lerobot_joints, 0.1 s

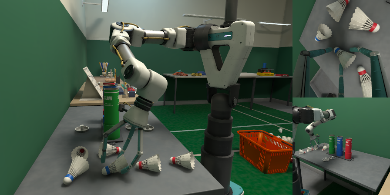R joints 95 16 -117 91 -117 67 104, 601 -19 35, 42 -13 -90, -86 27 -44, 68, tips 0 -41 199, 35 20 199, -35 20 199. Torso joints 318. Base. Camera 876 490 374, -61 -77 -20, -79 62 2
{"j1.pos": 95.3, "j2.pos": 16.0, "j3.pos": -116.7, "j4.pos": 90.7, "j5.pos": -117.1, "j6.pos": 67.0, "j7.pos": 103.6, "grip.pos": 39, "thumb_x.pos": 0.0, "thumb_y.pos": -41.5, "thumb_z.pos": 199.3, "index_x.pos": 34.6, "index_y.pos": 19.8, "index_z.pos": 199.3, "middle_x.pos": -35.1, "middle_y.pos": 20.1, "middle_z.pos": 198.9, "t1.pos": 317.9, "forward.pos": 0.0, "left.pos": 0.0, "turn_left.pos": 0.0}

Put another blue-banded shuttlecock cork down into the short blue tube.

{"j1.pos": 94.3, "j2.pos": 15.7, "j3.pos": -117.2, "j4.pos": 90.0, "j5.pos": -118.0, "j6.pos": 66.2, "j7.pos": 104.0, "grip.pos": 41, "thumb_x.pos": 0.0, "thumb_y.pos": -42.3, "thumb_z.pos": 199.3, "index_x.pos": 36.6, "index_y.pos": 20.8, "index_z.pos": 199.2, "middle_x.pos": -36.6, "middle_y.pos": 20.9, "middle_z.pos": 199.0, "t1.pos": 318.6, "forward.pos": 0.1, "left.pos": -0.2, "turn_left.pos": 0.0}
